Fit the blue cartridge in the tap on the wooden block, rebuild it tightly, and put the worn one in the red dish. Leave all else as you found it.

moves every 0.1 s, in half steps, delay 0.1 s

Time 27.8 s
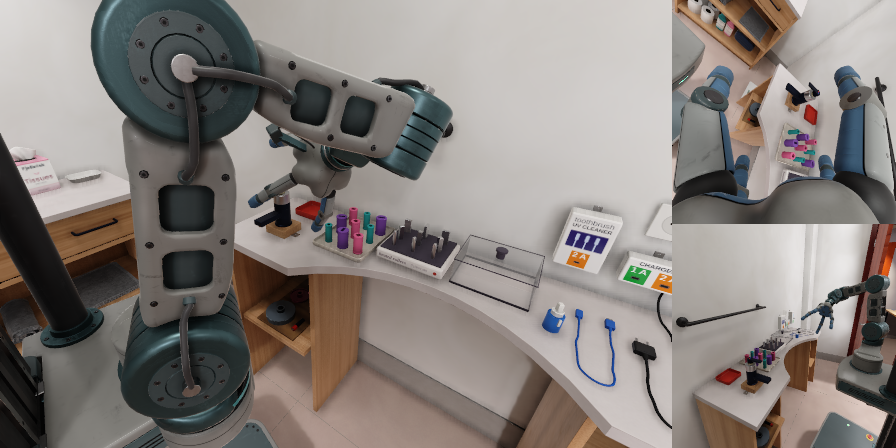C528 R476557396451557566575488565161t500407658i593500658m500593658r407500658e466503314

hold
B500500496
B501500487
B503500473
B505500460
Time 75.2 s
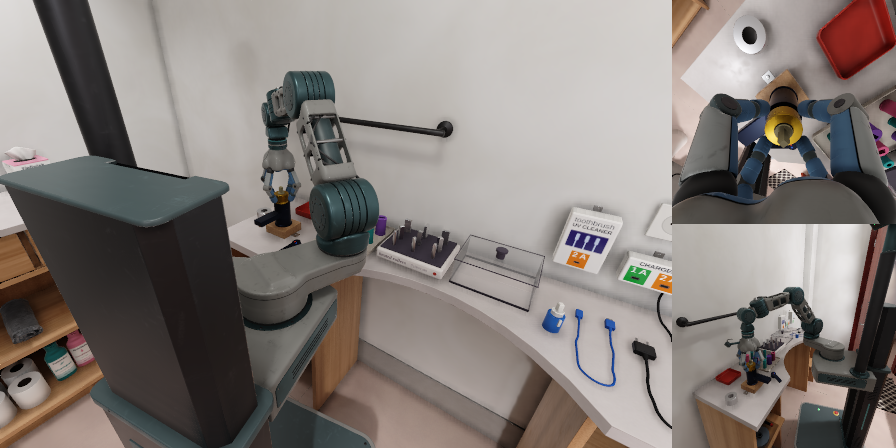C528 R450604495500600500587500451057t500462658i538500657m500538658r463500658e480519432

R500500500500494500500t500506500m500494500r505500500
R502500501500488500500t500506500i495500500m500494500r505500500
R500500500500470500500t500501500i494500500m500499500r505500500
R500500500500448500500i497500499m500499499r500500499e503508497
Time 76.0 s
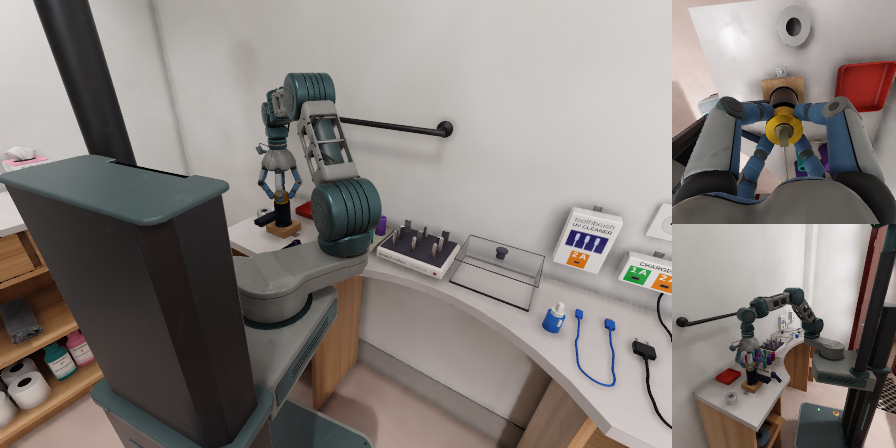C528 R450603495500600500598500518043t500469657i531500657m500531657r469500657e480520432

R500498500500394500500r529500486
R500498500500394500500
R500498500500392500500e503506497
R500498500500392500500
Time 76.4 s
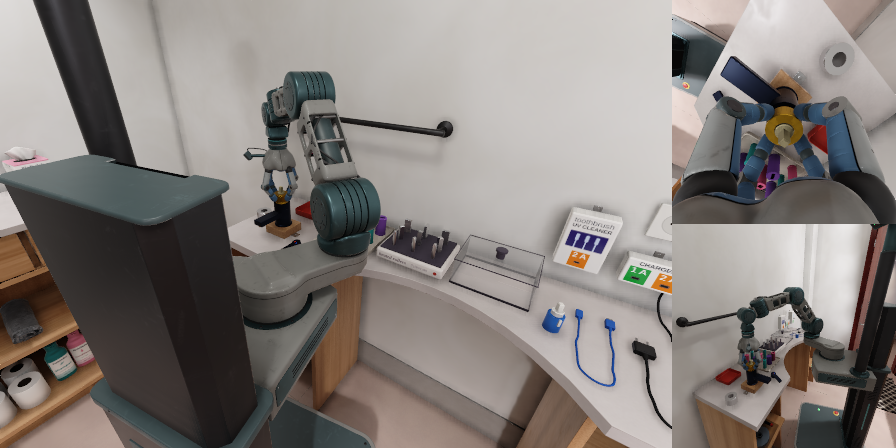C528 R450603495500600500557500582042t500470657i531500657m500530657r470500657e480519432

R500496500500394500500
R500496500498394499500
R498496499500394500500
R498496499500392500500
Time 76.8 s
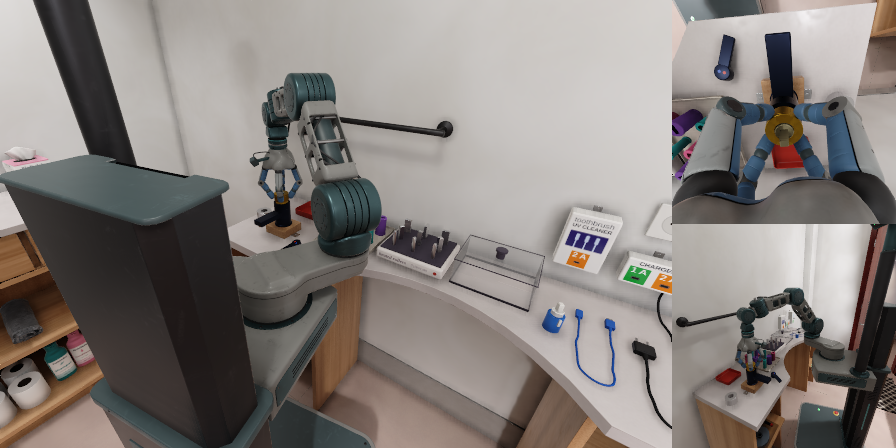C528 R450603495500600500482500598042t500470657i531500657m500530657r470500657e480520432

R498496499500392500500e501504498
R498496499500394500500
R499496498500394500500
R499496498501392498500
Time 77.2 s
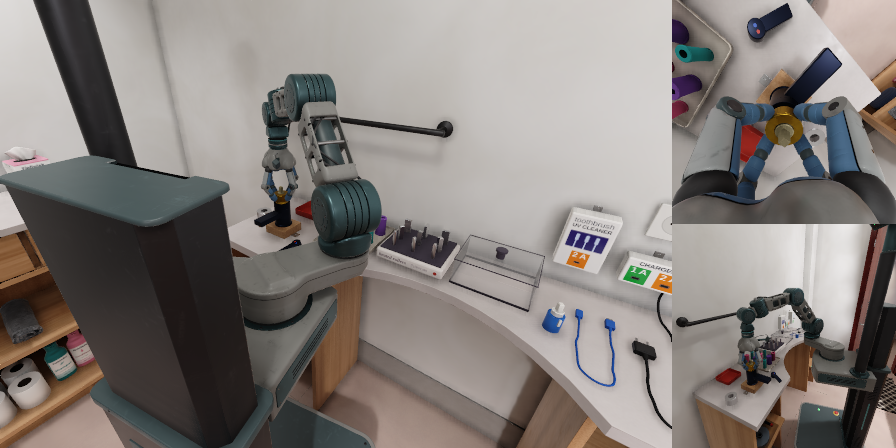C528 R450603495499600500424500564042t500470657i531500657m500530657r470500657e480520432

R501496498501392498500
R501496498500394500500
R501496498500394500500e503506497
R501496498500394500500
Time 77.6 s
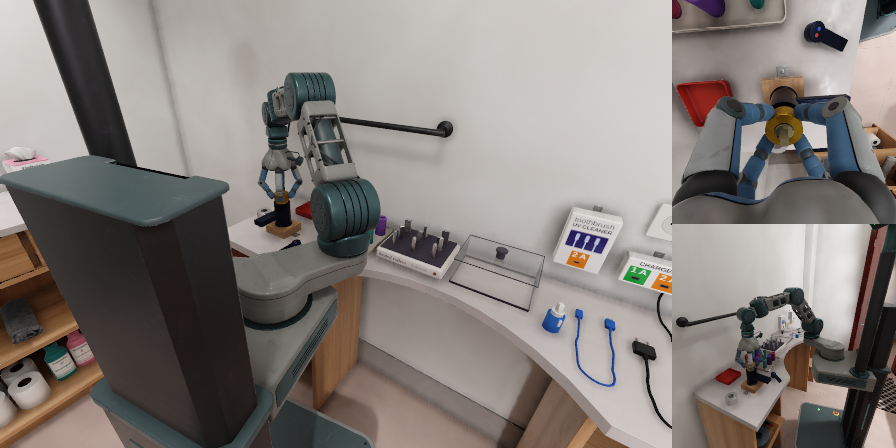C528 R450603495500600500402500481042t500470657i531500657m500530657r470500657e480519432

R501494498501394498500
R500498500501392498500
R500500500500392500500
R500500500500394500500
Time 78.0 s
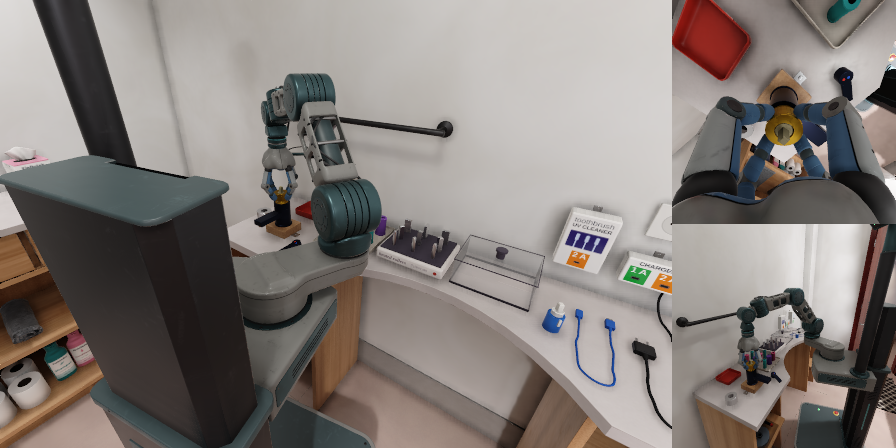C528 R450603495500600500436500423042t500470657i531500657m500530657r470500657e480520432

R500498500500394500500
R500498500500400500500e503506497
R500500500500438500500
R501500498500478500500
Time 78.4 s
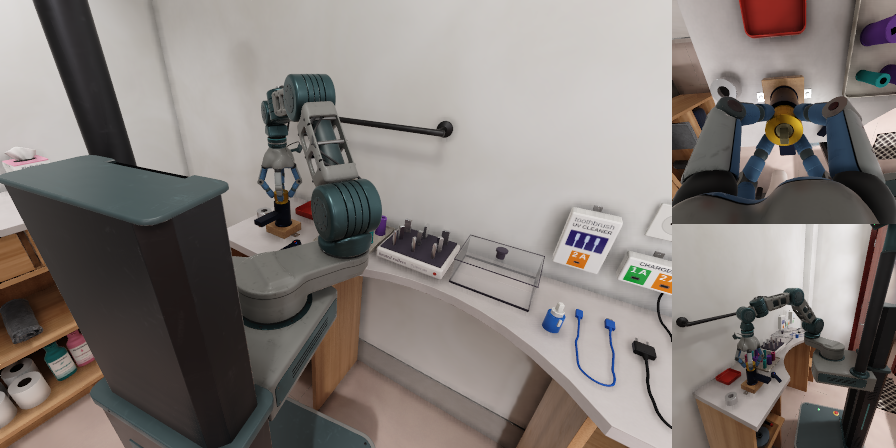C528 R450602495500600500514500401042t500470657i531500657m500530657r470500657e480520432

R498500499500496500500
R500500500
hold
hold
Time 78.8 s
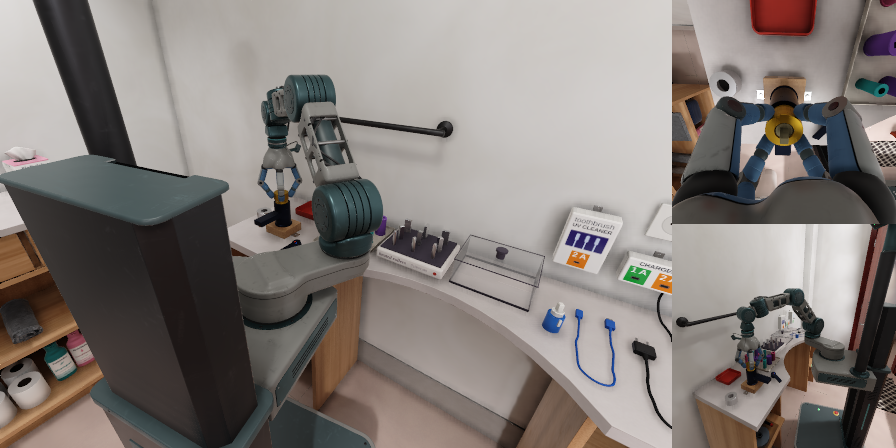C528 R450603495500600500519500402042t500470657i531500657m500530657r470500657e480521432

hold
R500480500
R500458500
R494440498502504501500
R485436500505510504500
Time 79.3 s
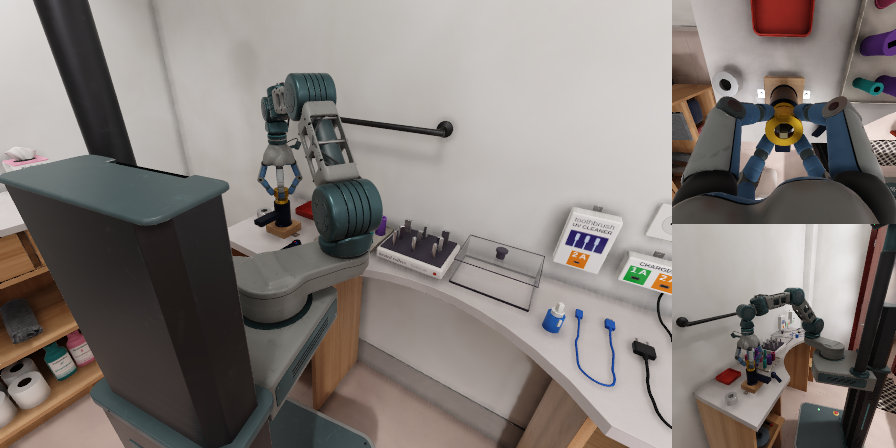C528 R450598495500600500518500402042t500470657i531500657m500530657r470500657e481519431

R458448500514518508500
R428470497523526515500
R409506496526534524500
R407538497526540531500
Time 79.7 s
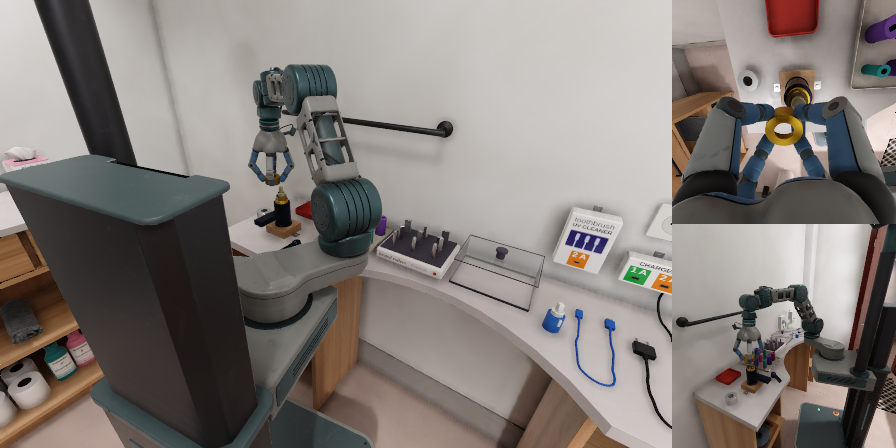C528 R441588495494599510505510401042t500470657i531500657m500530657r470500657e480515426

R417564498515544527500
R427580499500546521500m499469485
R439596503483546507500m499469485e446550549
R453604503469544493500m499469485
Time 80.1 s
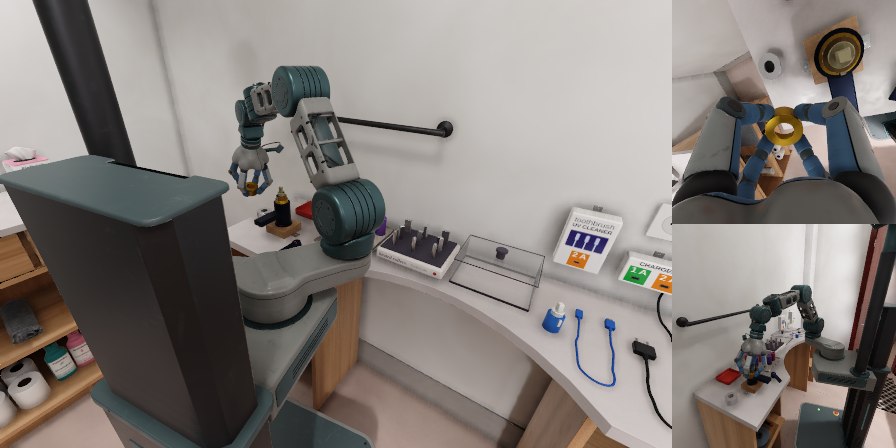C528 R422600495482595524471519406042t500470657i531500657m500530657r470500657e475517423

R465606504465540483500t500520492m499470485
R476604503468534480500m499470485
R487592500479526485500m499470485
R496572501490516493500m499469484
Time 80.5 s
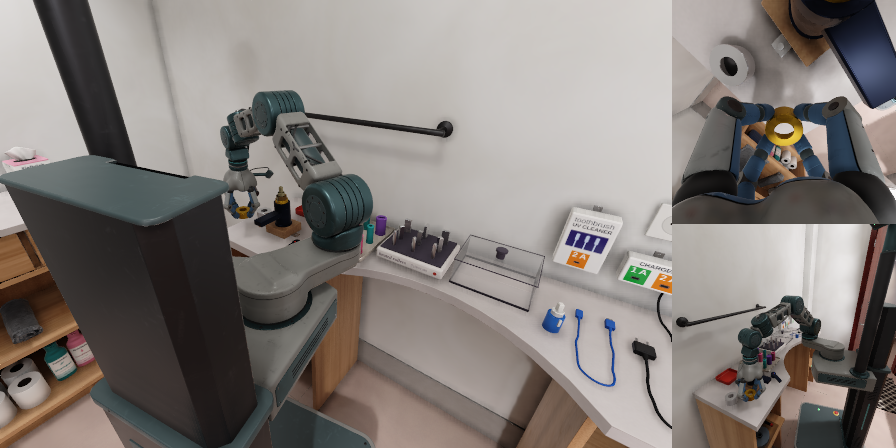C528 R415622495497600505445502416042t500470657i531500657m500530657r470500657e460531439

R500546500i471500485m499469484
R500528500m498470484
R500512500m498470484
R502504499m498470485
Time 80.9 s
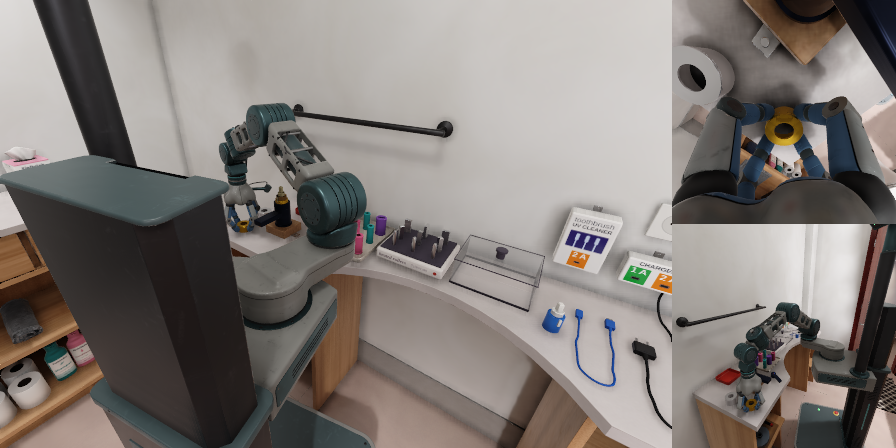C528 R414634495500600500440500420042t500470657i531500657m500530657r470500657e456537444

Rm498470485
Rm498470485
Rt500515494i478500490m499477490r522500490
Rt500505498i492500497m500492497r508500497
Rt500499500i501500500m500501500r499500500
Rt500497500i503500500m500503500r497500500
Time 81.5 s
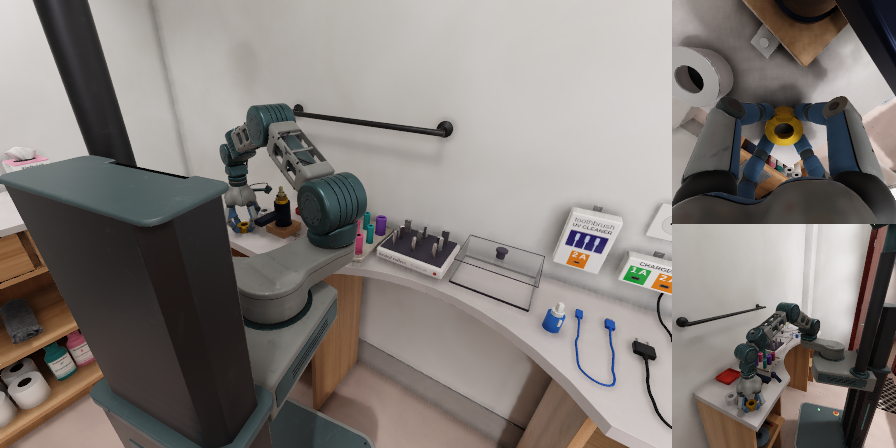C528 R414634495500600500440500420043t500469657i531500657m500531657r469500657e456537444

Rt500495500i505500500m500505500r495500500
Rt500493500i507500500m500507500r493500500
hold
Rt500497500i503500500
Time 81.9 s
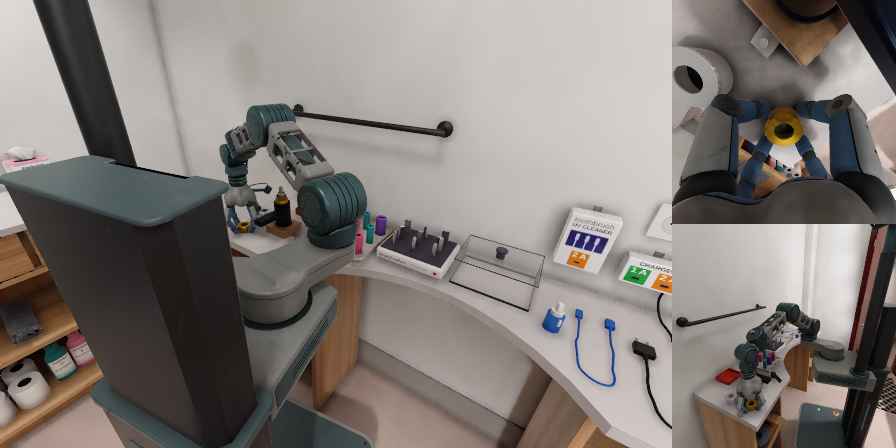C528 R414634495500600500440500420053t500464657i536500657m500535657r465500657e456537444

R500496500
R500480500
R500458500500502500500
R500436500501506502500
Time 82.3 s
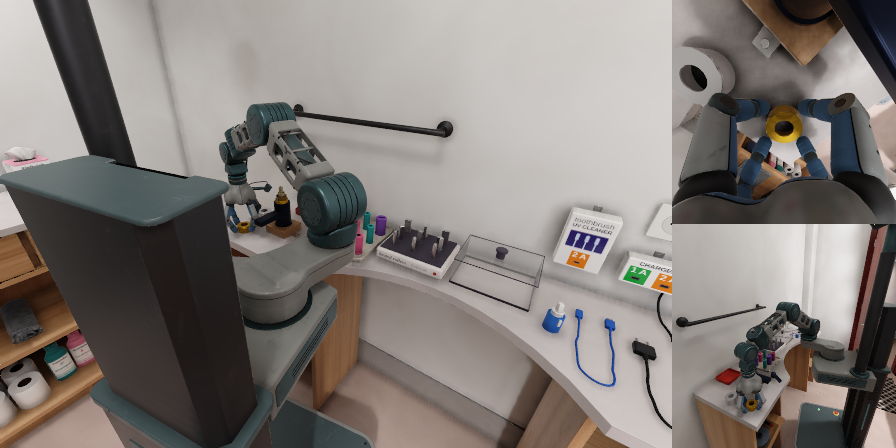C528 R414633495500600501440500420060t500461657i539500657m500539658r461500657e456536444

R502420499505512506500e524466476
R513406498514520515500e550454452
R522398496524530524500
R535396496526536526500
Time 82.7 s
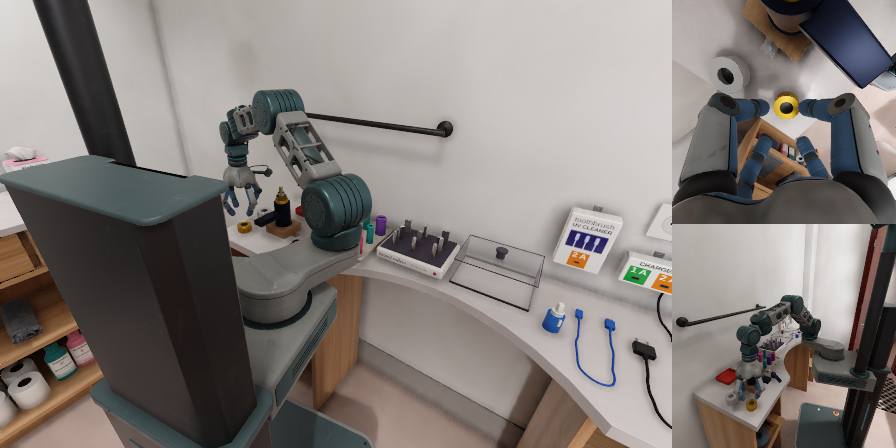C528 R416614495493599509431501428060t500461657i539500657m500539658r461500657e462529438

R545402497522540525500
R561414499508542515500
R575426500493542504500
R589450504475540493500
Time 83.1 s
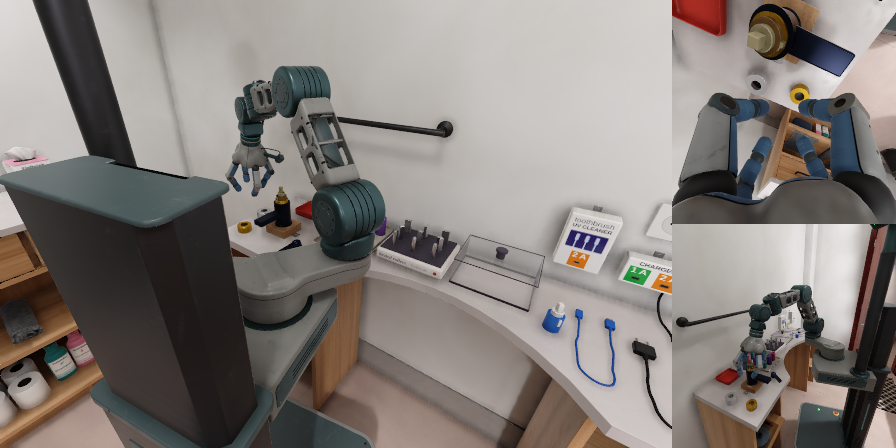C528 R427593494484596524412497452060t500461657i539500657m500539658r461500657e477516422

R597478504465538483500
R589516504465534483500
R570546502473528486500
R543560502482518490500e499530533
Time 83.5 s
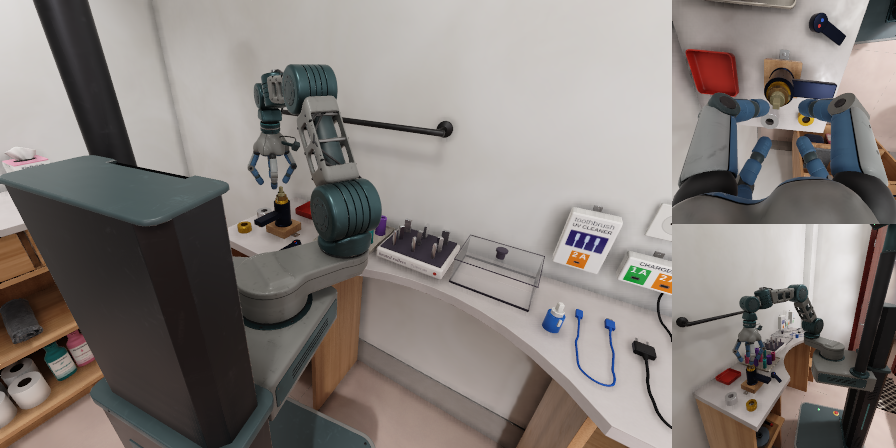C528 R446592494497600505403498478060t500461657i539500657m500539657r461500657e481516426

R516558501493508496500
R504546499
R500528500500500500500
R500514500
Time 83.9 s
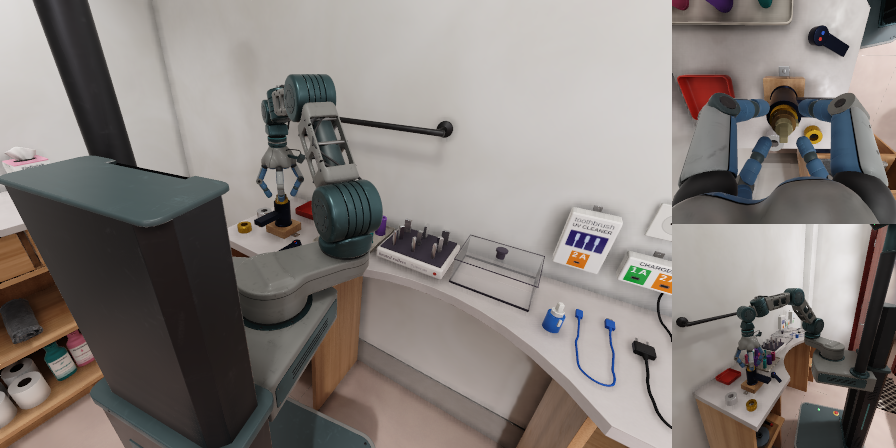C528 R450602495500600500401500484060t500461657i539500657m500539657r461500657e481520431

hold
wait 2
Rt500505500i495500500m500495500r504500500
hold
Rm500495500
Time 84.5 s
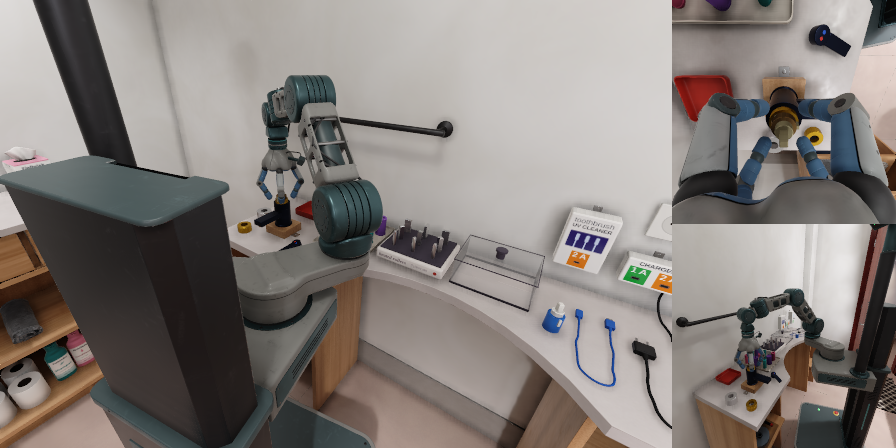C528 R450604495500600500401500483058t500462657i538500657m500539657r461500657e480521432

Rt500505500i496500500m500495500r504500500
Ri496500500m500495500r504500500
Rt500505500i496500500m500495500
Rt500505500i496500500m500495500r504500500
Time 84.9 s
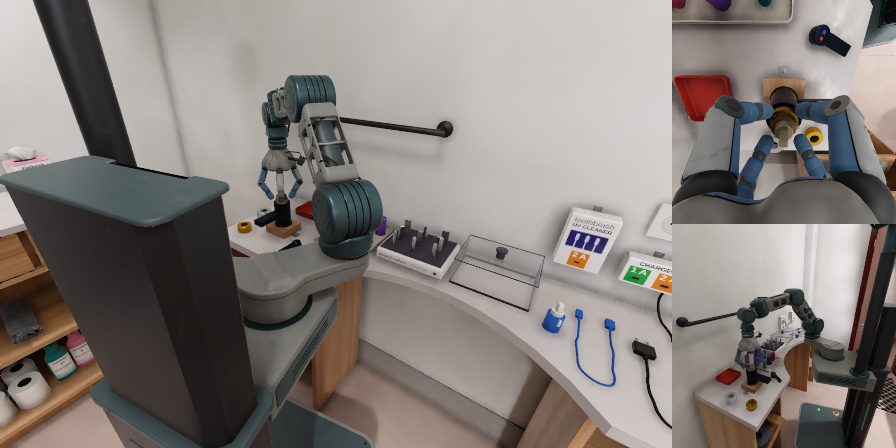C528 R450603495500600500401500483045t500468657i533500657m500532657r466500657e480521432

Rt500505500i496500500m500495500r504500500
Rt500505500i496500500m500495500
Rt500505500i496500500m500495500r504500500
Rt500505500i496500500m500495500r504500500
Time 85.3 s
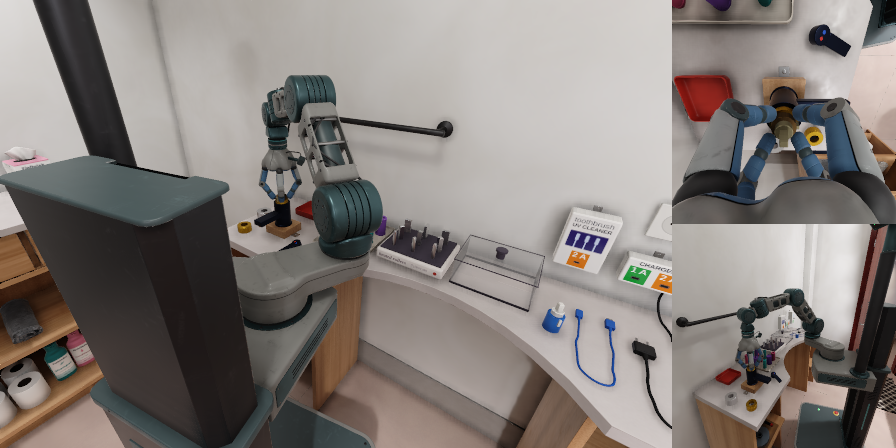C528 R450603495500600500401500483036t500473657i529500657m500527657r470500657e480521432

Rt500499500i496500501m500500499
Ri496500500m500500499r504500500
Ri501500500r504500500
Rt500507498i494500497m500491497r505500498
Rt500512496i487500494m500484494r512500495
Ri486500494r512500494
hold
R500490500
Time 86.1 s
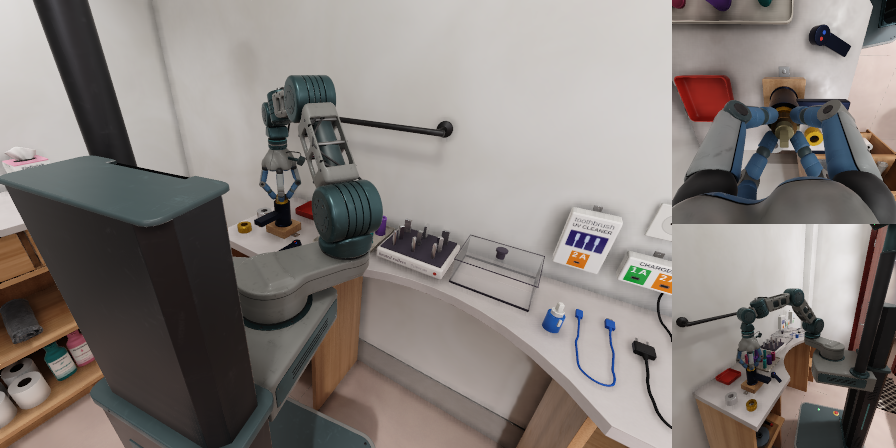C528 R450603495500600500401500483030t500476657i524500657m500525657r475500657e480521432

R500472500
R500456500
R500446500
R505444506502504501500t500510496i485500494m500483493r513500495
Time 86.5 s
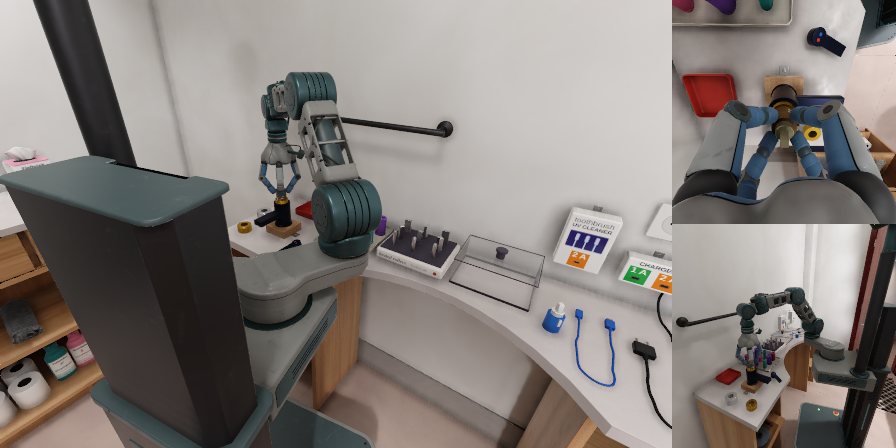C528 R450597495500600500401500483030t500476657i524500657m500525657r475500657e481519431

R513444519508512502500t500511495i484500492m500482492r514500493
R529464536521522508500t500513494i482500491m500480490r516500492
R545492557535532517500
R557520569538540520500m500480491
